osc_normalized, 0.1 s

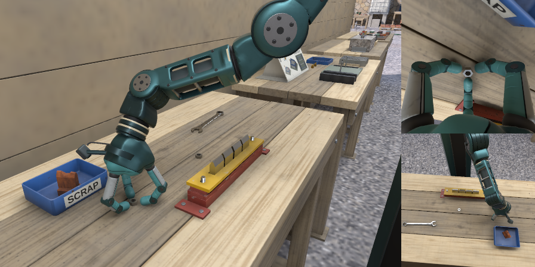R 514 65 -1, 0 0 -100, -43 -90 0, 28, tips 0 -22 136, 20 11 137, -20 11 137. Base. Camera 301 563 389, 13 -91 -40, -99 -15 1

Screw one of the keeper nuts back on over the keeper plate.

[0.000, 0.000, 0.000, 0.000, 0.000, 0.000, 0.75, 0.000, 0.000, 0.000, 0.000, 0.000, 0.000, 0.000, 0.000, 0.000, 0.000, 0.000, 0.000]
